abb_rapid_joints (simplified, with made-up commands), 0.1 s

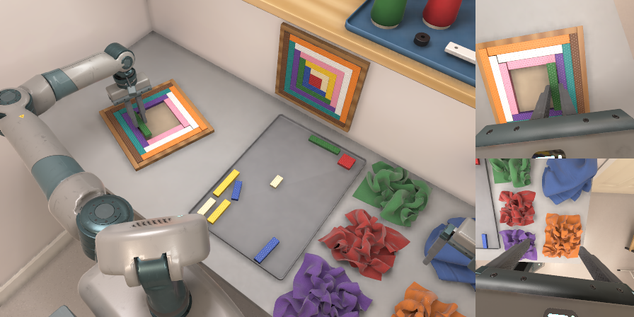R joints 109 58 -86 112 -73 104 -124, 520 -333 282, 0 0 -100, 0 -100 0, 128. L joints 78 91 -88 90 95 -82 -104, 428 679 47, -2 -9 -100, -98 22 0, 21. Torso joints 631. Camera -31 -240 1172, 42 41 -81, 70 -72 -1
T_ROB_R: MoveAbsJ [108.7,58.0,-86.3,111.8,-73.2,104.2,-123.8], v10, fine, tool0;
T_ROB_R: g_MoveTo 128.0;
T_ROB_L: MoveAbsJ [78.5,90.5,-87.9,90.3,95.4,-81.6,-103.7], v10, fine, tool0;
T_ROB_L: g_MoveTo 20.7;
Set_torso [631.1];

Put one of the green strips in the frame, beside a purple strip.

T_ROB_L: MoveAbsJ [77.5,90.1,-88.5,89.4,95.5,-80.0,-104.3], v80, fine, tool0;
T_ROB_L: g_MoveTo 0.0;
